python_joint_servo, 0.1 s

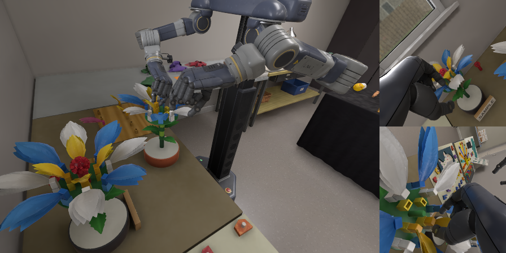R joints 15 72 -80 87 80 -54 -47, 475 120 294, 38 15 -91, -28 96 4, 12, tips 15 28 125, 15 66 125, 7 44 72, -10 40 66, -22 40 59. L joints 87 83 -77 92 107 -51 -28, 523 379 405, 31 -15 -94, -84 41 -35, 19, tips 15 -23 125, 15 -71 126, 7 -44 75, -10 -40 66, -21 -39 59. Torso joints 718. Base. Camera 737 711 625, -48 -67 -57, -84 53 9
right.servo_j([0.256, 1.259, -1.401, 1.513, 1.394, -0.935, -0.824])
right.gripper.move(0.012)
right.move_thumb(0.015, 0.028, 0.125)
right.move_index(0.015, 0.066, 0.125)
right.move_middle(0.007, 0.044, 0.072)
right.move_ring(-0.010, 0.040, 0.066)
right.move_little(-0.022, 0.040, 0.059)
left.servo_j([1.517, 1.445, -1.341, 1.612, 1.871, -0.883, -0.491])
left.gripper.move(0.019)
left.move_thumb(0.015, -0.023, 0.125)
left.move_index(0.015, -0.071, 0.126)
left.move_middle(0.007, -0.044, 0.075)
left.move_ring(-0.010, -0.040, 0.066)
left.move_little(-0.021, -0.039, 0.059)
torso.move(0.718)
base.move(0.000, 0.000, 0.000)

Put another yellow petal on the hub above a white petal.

right.servo_j([0.246, 1.307, -1.381, 1.551, 1.341, -0.967, -0.666])
right.gripper.move(0.015)
right.move_thumb(0.016, 0.026, 0.125)
right.move_index(0.015, 0.068, 0.125)
right.move_middle(0.006, 0.044, 0.074)
right.move_little(-0.021, 0.039, 0.059)
left.move_index(0.015, -0.070, 0.126)
